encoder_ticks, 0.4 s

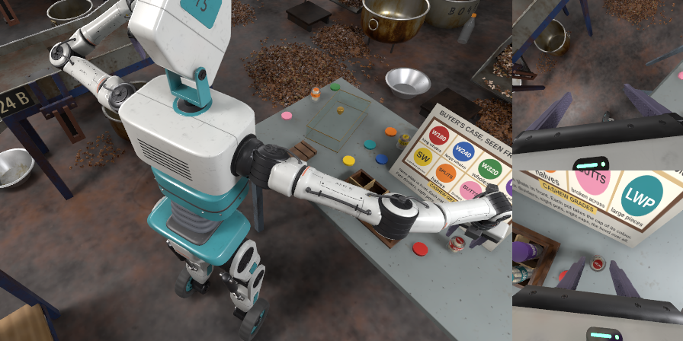R joints 62 88 -81 48 -70 66 -40, 344 -759 73, 22 -1 -98, -6 -100 0, 60. L joints 114 86 -81 122 -87 110 -115, 366 424 321, 26 15 -95, 50 -87 0, 128. Torso joints 404. Base. Camera -435 -537 1109, 51 35 -78, 53 -84 -3
2755,3045,1129,2597,1255,2795,1589,60,3348,3021,1124,3440,1061,3298,736,128,404,0,0,2048

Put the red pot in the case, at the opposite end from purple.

2732,3030,1118,2575,1284,2771,1572,60,3348,3021,1124,3440,1061,3298,736,128,404,0,0,2048
